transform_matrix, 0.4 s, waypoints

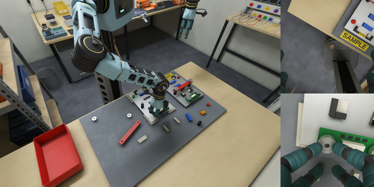R 454 -304 74, 8 -3 -100, 30 95 0, 12, tips 18 -14 131, 19 14 131, -19 14 131, -19 -13 131. L 436 183 315, 0 0 -100, 0 -100 0, 112, tips 19 66 131, 19 -66 131, -19 -66 131, -19 66 131. Base. Camera 550 -733 716, -29 60 -75, 91 42 -1
right matrix: -0.950 0.304 0.075 0.454 0.303 0.953 -0.026 -0.304 -0.079 -0.002 -0.997 0.074; gripper: 0.012; thumb: 0.018 -0.014 0.131; index: 0.019 0.014 0.131; middle: -0.019 0.014 0.131; ring: -0.019 -0.013 0.131
left matrix: 1.000 0.001 -0.002 0.436 0.001 -1.000 0.000 0.183 -0.002 0.000 -1.000 0.315; gripper: 0.112; thumb: 0.019 0.066 0.131; index: 0.019 -0.066 0.131; middle: -0.019 -0.066 0.131; ring: -0.019 0.066 0.131
base: 0.000 0.000 0.000

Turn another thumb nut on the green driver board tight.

right matrix: -0.160 0.987 0.014 0.440 0.983 0.161 -0.091 -0.317 -0.092 -0.001 -0.996 0.072; thumb: 0.019 -0.014 0.131; ring: -0.019 -0.014 0.131
left matrix: 1.000 0.001 -0.003 0.436 0.001 -1.000 0.000 0.183 -0.003 0.000 -1.000 0.315
